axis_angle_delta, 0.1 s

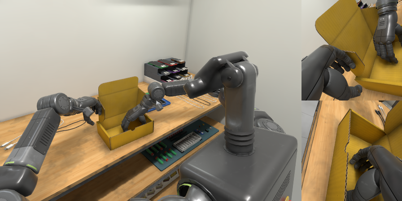R 546 -26 837, 0 0 -100, 41 91 0, 59, tips 15 11 124, 21 87 126, 5 83 125, -13 83 122, -28 84 109. L 600 138 956, 18 -32 -93, -48 80 -36, 39, tips 15 -19 125, 20 -72 125, 4 -74 126, -13 -75 122, -27 -77 109. Base. Camera -29 392 1384, 66 -59 -47, -66 -75 3

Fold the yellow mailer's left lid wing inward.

right position: -0.1 -0.2 -1.3; rotation: -0.85 0.52 -0.06 1.8; gripper: 4.7; thumb: 0.1 1.2 -0.1; index: 0.0 -0.5 0.0; middle: 0.0 -0.3 0.0; ring: 0.0 0.0 0.0; little: 0.0 0.0 0.0
left position: -0.3 -2.8 0.1; rotation: -0.01 0.01 1.00 10.0; gripper: 4.0; thumb: 0.0 0.0 0.0; index: 0.2 -0.4 0.0; middle: 0.0 0.0 0.0; ring: 0.0 0.0 0.0; little: 0.0 0.0 0.0
base: 0.0 0.0 0.0
